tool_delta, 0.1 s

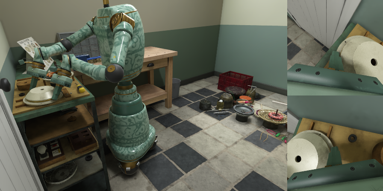R -662 361 944, -29 86 -42, -86 -4 51, 0. L -487 377 840, -35 78 -52, -86 -3 52, 0. Base. Camera 1237, -2 42 91, 100 5 0

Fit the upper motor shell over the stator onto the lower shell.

R497499506500500500500 L500500500500500500501
